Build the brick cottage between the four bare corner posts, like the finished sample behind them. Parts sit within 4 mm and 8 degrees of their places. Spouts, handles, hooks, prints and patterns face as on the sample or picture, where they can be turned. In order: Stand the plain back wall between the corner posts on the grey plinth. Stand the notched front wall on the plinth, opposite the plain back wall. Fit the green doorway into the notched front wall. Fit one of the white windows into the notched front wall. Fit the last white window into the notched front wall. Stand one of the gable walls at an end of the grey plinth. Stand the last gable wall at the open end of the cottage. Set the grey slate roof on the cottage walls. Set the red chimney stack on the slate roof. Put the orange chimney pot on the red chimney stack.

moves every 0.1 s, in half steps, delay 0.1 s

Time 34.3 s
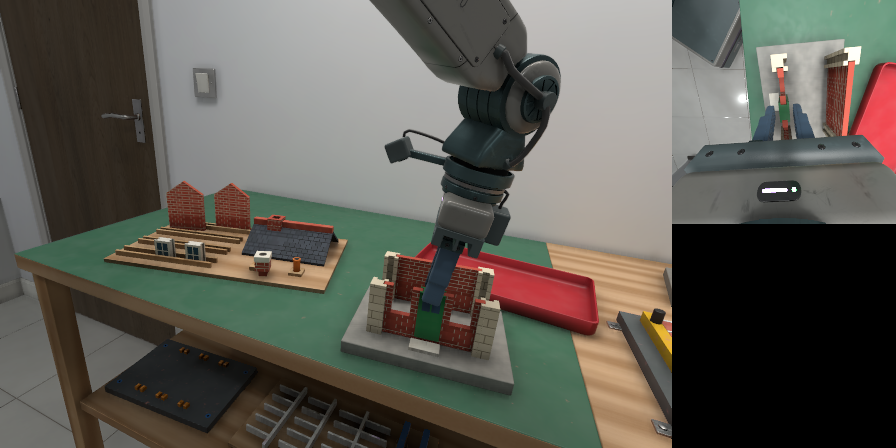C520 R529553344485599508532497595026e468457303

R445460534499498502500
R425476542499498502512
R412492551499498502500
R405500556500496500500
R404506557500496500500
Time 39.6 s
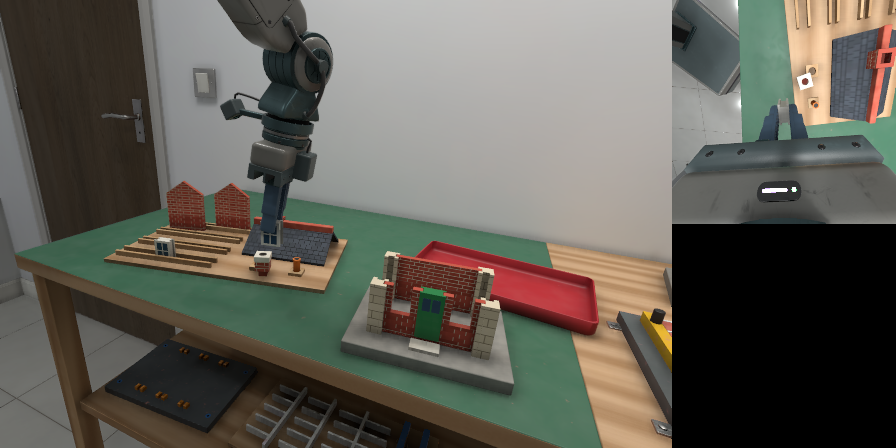C520 R482547373484599505525499597014e444441314

R595482444500504500500
R596480445500504500500e543518471
R596482445500504500500
R596484445500504500500
R596488445500504500500
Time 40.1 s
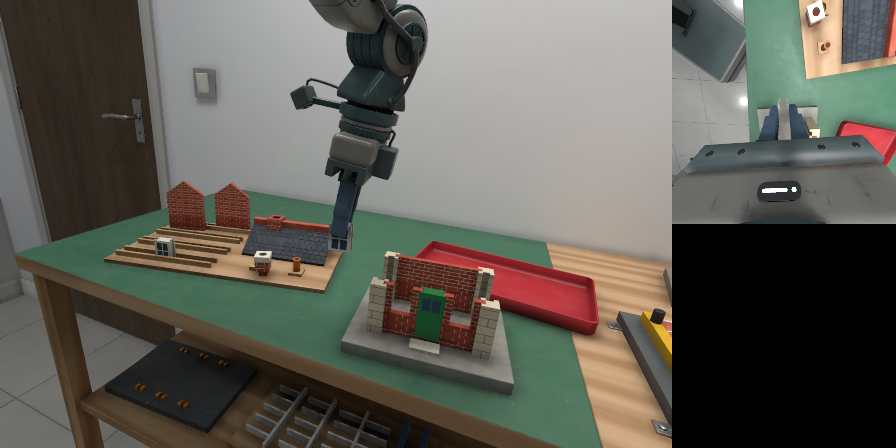C520 R507542359483598506529499596014e455446307

R595494447500504500500
R592498447500504500500
R587502450
R573510457500502500500
R560518467
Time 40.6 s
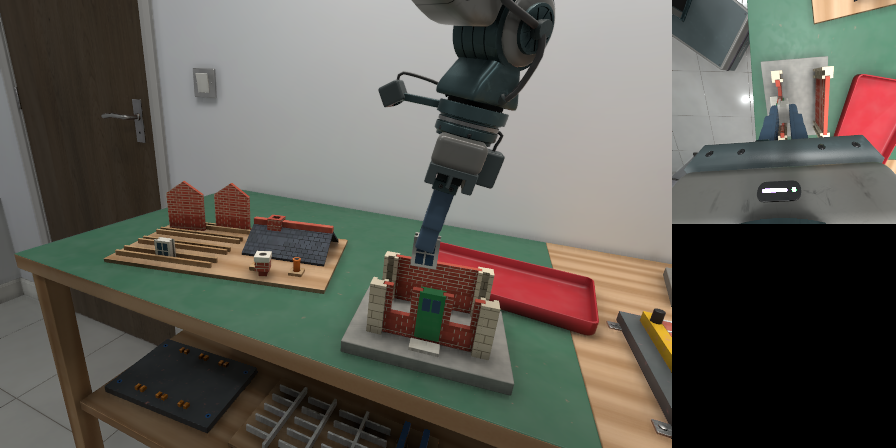C520 R531541345483598506531499595014e468457303

R538520480
R520520488500502497500
R507512495
hold
hold
